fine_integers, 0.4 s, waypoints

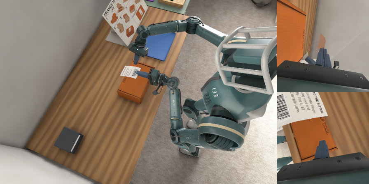R 583 -114 132, 9 45 -89, 98 -19 0, 0. L 518 -13 199, 99 -2 -13, 13 -1 99, 0. Base. Camera 266 474 1171, 20 -35 -91, -93 -37 -6
58335,-11421,13206,-21474,-17789,-5301,0,51832,-1293,19887,13159,12866,11355,12,0,0,0

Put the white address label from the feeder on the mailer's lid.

58330,-11414,13178,-21471,-17786,-5304,0,49599,-4682,12394,13660,13406,10988,0,-9,1,0
